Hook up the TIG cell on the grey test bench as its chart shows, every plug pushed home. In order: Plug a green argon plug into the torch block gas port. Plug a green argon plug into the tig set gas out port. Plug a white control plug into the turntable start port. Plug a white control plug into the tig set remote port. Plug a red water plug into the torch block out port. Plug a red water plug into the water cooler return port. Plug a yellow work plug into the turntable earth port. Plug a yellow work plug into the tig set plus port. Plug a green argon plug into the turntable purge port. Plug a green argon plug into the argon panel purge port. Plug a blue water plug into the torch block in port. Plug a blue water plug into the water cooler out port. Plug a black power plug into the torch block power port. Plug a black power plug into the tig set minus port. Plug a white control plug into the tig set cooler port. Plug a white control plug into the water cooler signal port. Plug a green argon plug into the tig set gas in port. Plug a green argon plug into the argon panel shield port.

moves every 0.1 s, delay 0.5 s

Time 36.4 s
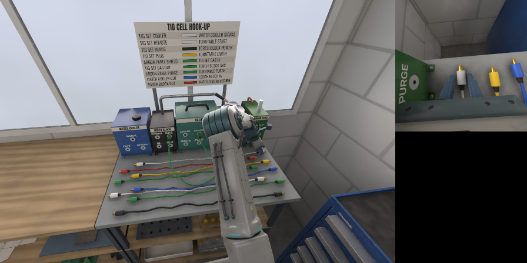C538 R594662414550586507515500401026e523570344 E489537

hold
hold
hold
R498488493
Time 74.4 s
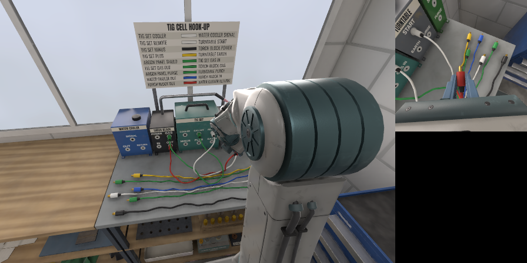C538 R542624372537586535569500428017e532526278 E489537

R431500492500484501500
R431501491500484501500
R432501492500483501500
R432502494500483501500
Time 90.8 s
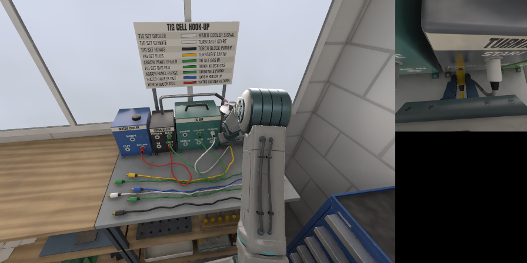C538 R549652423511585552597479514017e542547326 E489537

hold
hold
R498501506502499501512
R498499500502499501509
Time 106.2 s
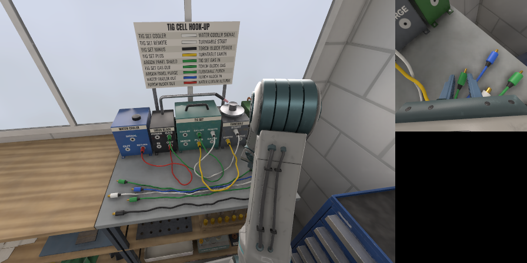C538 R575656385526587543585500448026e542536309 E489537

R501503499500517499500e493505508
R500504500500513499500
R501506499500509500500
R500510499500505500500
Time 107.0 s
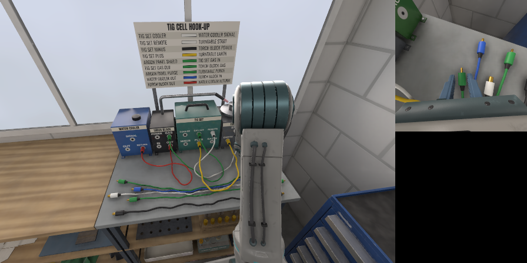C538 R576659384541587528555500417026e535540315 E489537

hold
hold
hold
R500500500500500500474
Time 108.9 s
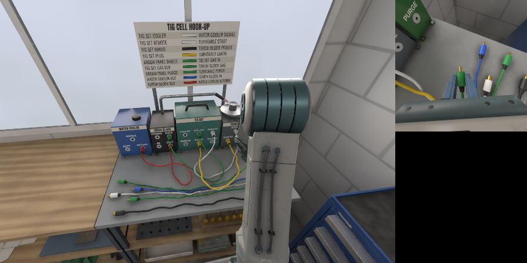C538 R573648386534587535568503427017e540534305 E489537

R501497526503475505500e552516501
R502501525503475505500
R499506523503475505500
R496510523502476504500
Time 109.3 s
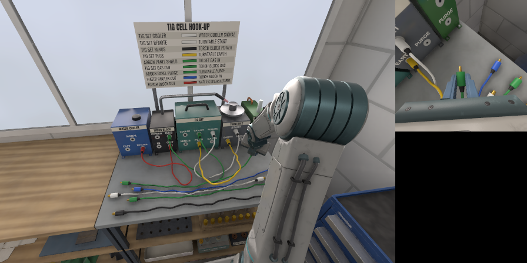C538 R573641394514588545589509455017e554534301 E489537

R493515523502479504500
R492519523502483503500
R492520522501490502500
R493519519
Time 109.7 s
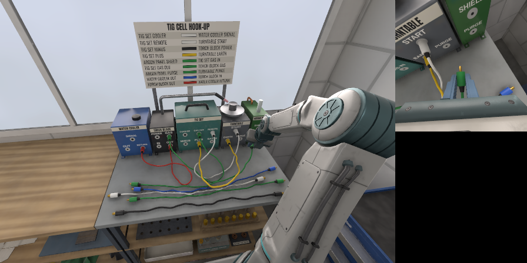C538 R573641406488586549598517494017e576542302 E489537

R495512512
hold
hold
hold
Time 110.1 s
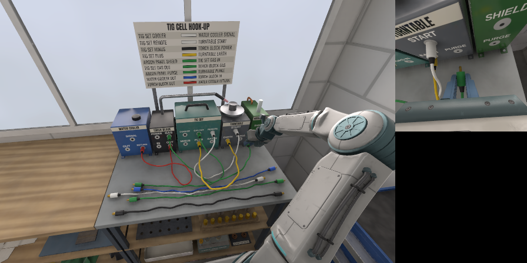C538 R570649415474585547597521515017e590556310 E489537

hold
R500500500
R499501502501500500500
R498502504
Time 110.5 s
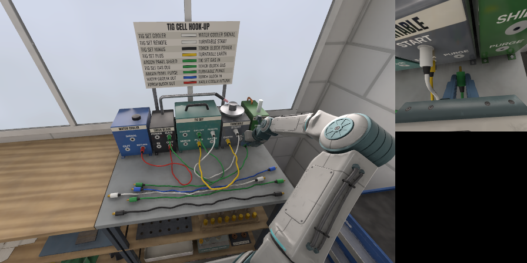C538 R569651417475585547597521514017e590558314 E489537

R498502505501500500500
R498502506
R499502506502501500500
R499501506
R499500505
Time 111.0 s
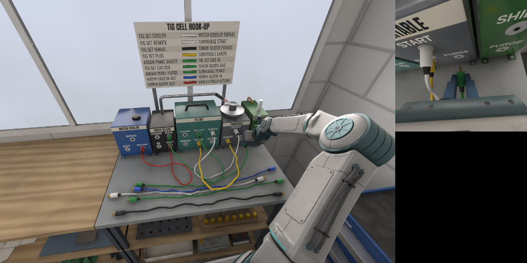C538 R569651418475584547597521514017e590559314 E489537

R499500505
R499501505
R499501505
R499502506
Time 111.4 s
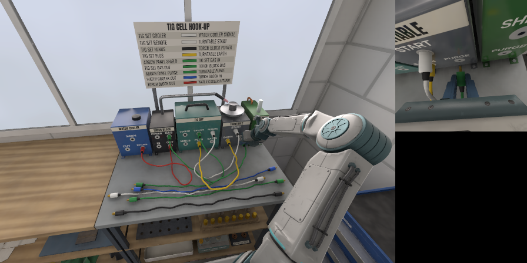C538 R568652421475583549597521514017e590560316 E489537

R499502505
R499502505
R499501505
R499501507
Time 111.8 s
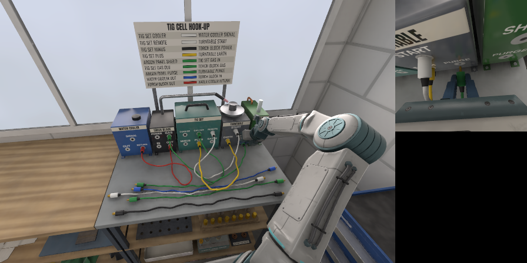C538 R568652423475583549597521514017e589561318 E489537

R499501507
R499501507
R499501508500500500500
R499501509
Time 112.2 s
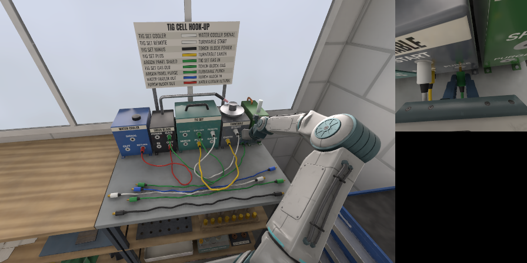C538 R567653425475583549597521514017e589562320 E489537

R499501510
R499501510
R499501509
R499501511
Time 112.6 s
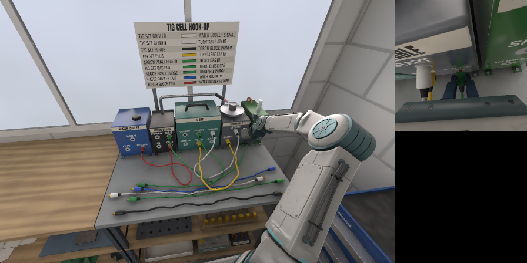C538 R567653427475584548597521514017e588563322 E489537

R499501512
R500502502500500500500
R500501502502501500500
R499501502502501500500
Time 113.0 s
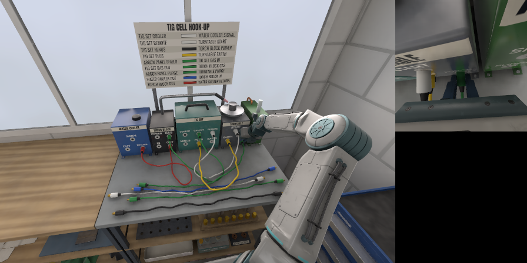C538 R567653428475584548597521514017e588564323 E489537

hold
R499501503
hold
R500500501500500500500
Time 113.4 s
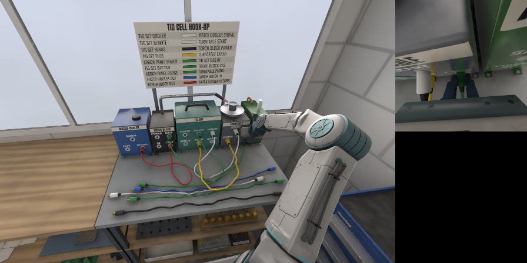C538 R567653427475584548597521514017e588563322 E489537

hold
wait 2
R500500500
hold
hold
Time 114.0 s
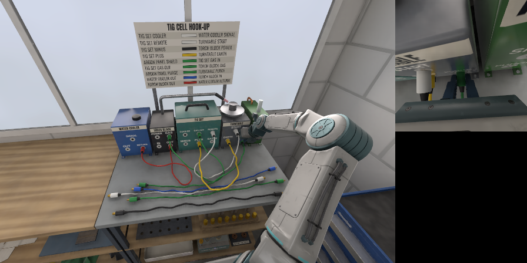C538 R567653427475584548597521514017e588563321 E489537

hold
hold
R500500500500500500512
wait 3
R501493496501500500497
R504482490502501500500
R504469479501500500500
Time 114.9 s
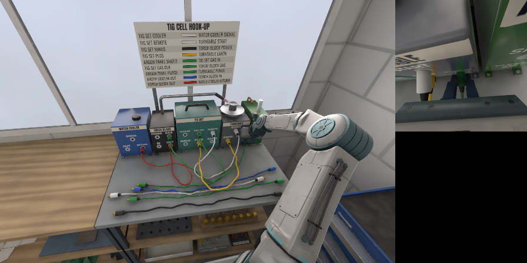C538 R567653427475584548597521514029e588563321 E489537

R501459468501497500500
R494455458501492499500
R485456451501488499500
R473461450501485498500
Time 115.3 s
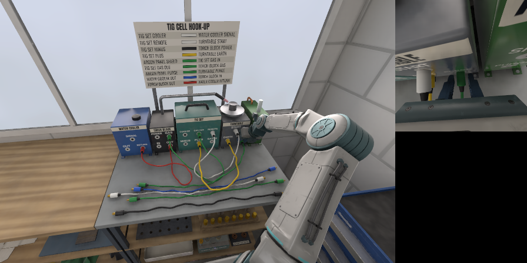C538 R568649425475584549597521514026e588561318 E489537

R462467452502483498500
R451474458502482498500
R442482466501482498500
R434490475501482498500e488492494
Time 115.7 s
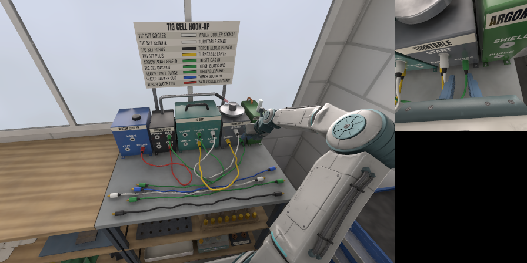C538 R567634411473583548596519521026e588548301 E489537

R430496482501482498500
R430499486502482498500
R430500487502482498500
R430500487502483499500
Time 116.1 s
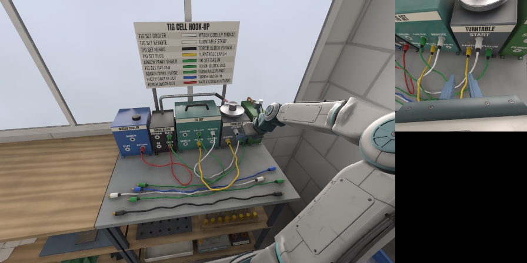C538 R550621392465583543589515544026e581539286 E489537

R430500487501483499500
R430500487501483498500
R431500487502482498500
R432501485502482498500
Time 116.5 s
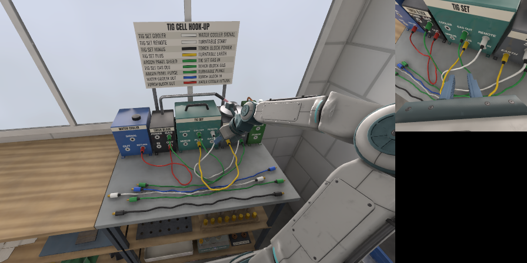C538 R517620384457584534573510568026e576537290 E489537

R433504484502483498500
R433509481502483498500
R437517477502483498500
R446528474502484498500
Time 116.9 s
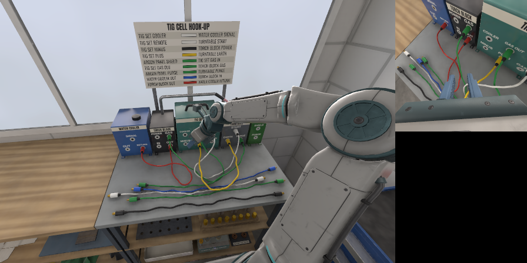C538 R491620378453584525556507582026e566537300 E489537

R456541472502484498500
R469551476502487498500
R482556484501491499500
R491552491501495500500
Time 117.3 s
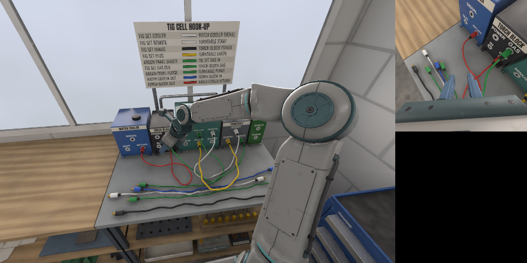C538 R463623371450585515533503594026e553540312 E489537

R497542497
R500527499500500500500
R501512500
hold
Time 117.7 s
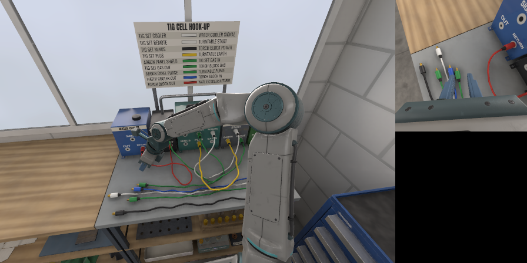C538 R446641360451587507513500599026e541546324 E489537

hold
hold
hold
R508499499500498500489
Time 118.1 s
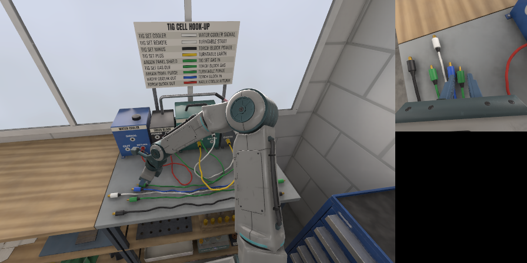C538 R444656359450587505510500599026e537551330 E489537

R515499498500496500500
R515503498
R509507498500498500500
hold
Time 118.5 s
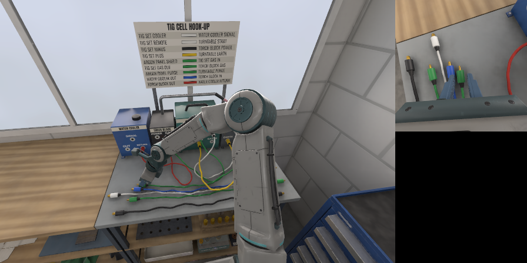C538 R444656359450587505510500599026e537551330 E489537

R502502500
hold
hold
hold
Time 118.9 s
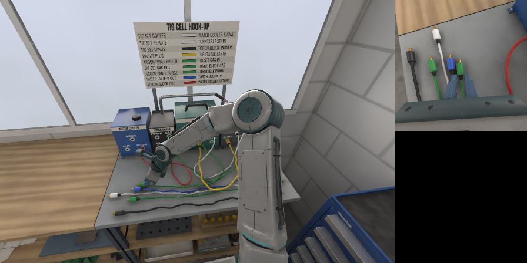C538 R449658358450587503506500600015e542552331 E489537

R500502500499500500500
R500505501
R500506501
R500505500
R500505499
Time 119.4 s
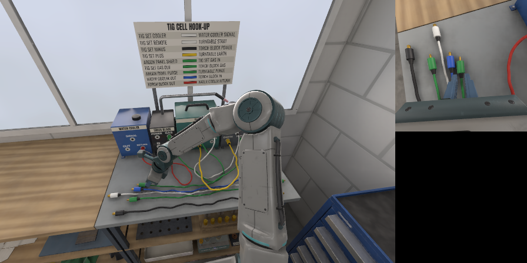C538 R450658358450587503506500600015e542552331 E489537

R500505500
R500506500
R500506500
hold
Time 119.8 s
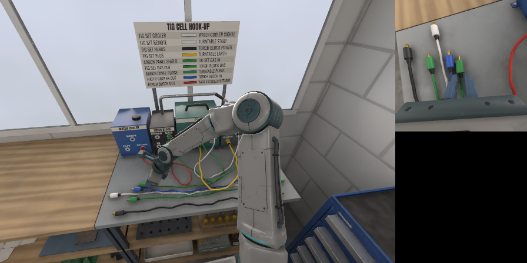C538 R450660358450587502506500600015e542554332 E489537

hold
hold
R500500500500500500485
hold
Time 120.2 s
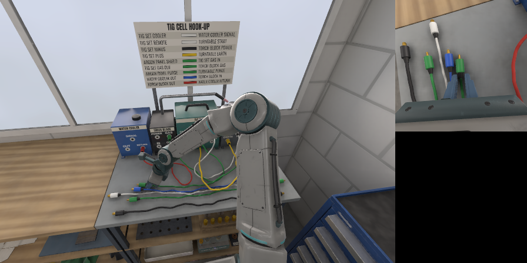C538 R450663358450587502506500600015e541555333 E489537

hold
hold
R500499500
R501499502
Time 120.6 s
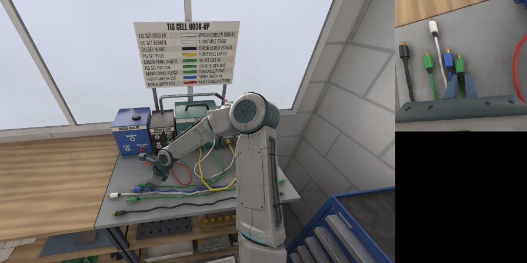C538 R450663358450587502506500600010e541555333 E489537

R501500504
R500500507
R500501507
hold
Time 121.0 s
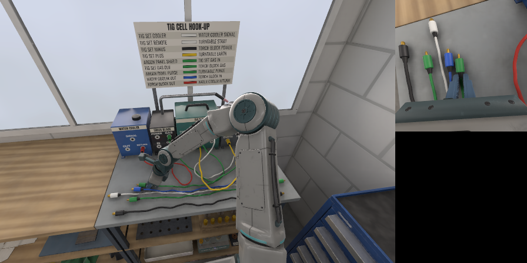C538 R450663358450587502506500600009e541555333 E489537

R500502501500500500525
hold
hold
hold
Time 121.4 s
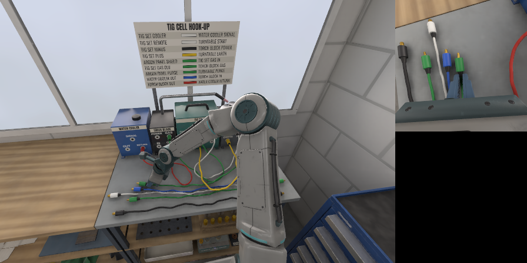C538 R450663361450587502506501600005e542556334 E489537

hold
hold
hold
hold
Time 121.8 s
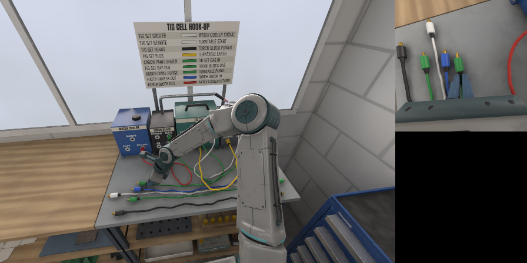C538 R450662361450586502506501600005e542556335 E489537

hold
hold
R499500498500501500500
R497500496500502500500
